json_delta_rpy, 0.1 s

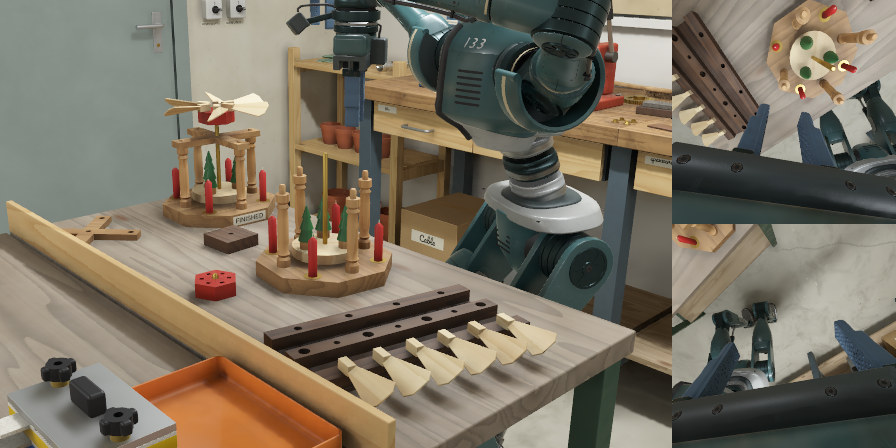R 304 -325 360, 0 0 -100, 0 -100 0, 110. L 428 303 274, 0 0 -100, -44 -90 0, 34. Base. Camera 787 1428 500, -27 -91 -32, -96 28 1

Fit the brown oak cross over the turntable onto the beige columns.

{"base": {"forward": 1.5, "left": -2.5, "turn_left": -0.2}}
